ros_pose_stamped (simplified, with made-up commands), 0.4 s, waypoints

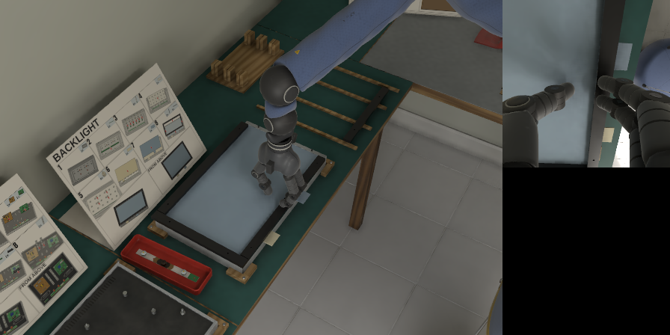R 736 -122 75, -1 0 -100, -100 0 1, 32, tips 0 -29 177, 15 26 177, -15 26 177. Base. Camera 233 793 1304, 36 -57 -74, -84 -54 0
pose: {position: {x: 0.7358, y: -0.1225, z: 0.0747}, orientation: {x: 0.708, y: -0.706, z: -0.004, w: 0.003}}
gripper: {position: 0.0320}
thumb: {thumb_x: 0.0000, thumb_y: -0.0286, thumb_z: 0.1769}
index: {index_x: 0.0152, index_y: 0.0258, index_z: 0.1769}
middle: {middle_x: -0.0152, middle_y: 0.0259, middle_z: 0.1769}
base: {forward: 0.0000, left: 0.0000, turn_left: 0.000}

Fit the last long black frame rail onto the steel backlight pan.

pose: {position: {x: 0.7373, y: -0.1224, z: 0.0793}, orientation: {x: 0.707, y: -0.707, z: 0.000, w: -0.001}}
gripper: {position: 0.0338}
thumb: {thumb_x: 0.0000, thumb_y: -0.0285, thumb_z: 0.1770}
index: {index_x: 0.0152, index_y: 0.0278, index_z: 0.1789}
middle: {middle_x: -0.0152, middle_y: 0.0279, middle_z: 0.1789}
